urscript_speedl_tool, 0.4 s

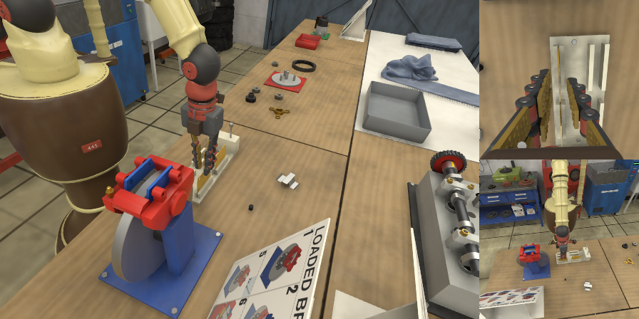R -65 496 553, 0 100 1, -92 0 38, 20. Base. Camera 605, 4 65 76, 100 -7 0

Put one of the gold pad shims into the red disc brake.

speedl(in_tool([-0.001, 0.002, 0.039, 0.00, -0.01, 0.01]), a=5)
rq_move(216)
set_base([0.000, 0.000, 0.000])
